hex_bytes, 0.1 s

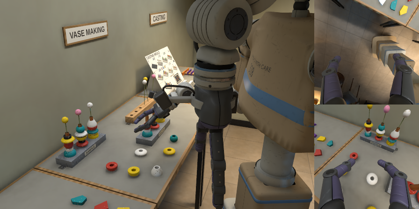R -83 486 974, -81 58 -7, -9 0 100, 56, tips 0 -37 146, 0 36 147. L 82 270 379, 0 100 0, -3 0 100, 126, tips 0 75 146, 0 -74 147. Base. Camera 640, 0 38 93, 100 1 0

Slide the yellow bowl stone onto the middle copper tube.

78B70C86C8587FF7BD8DA800800800800800800800800800800800800000800800800800800800800800800
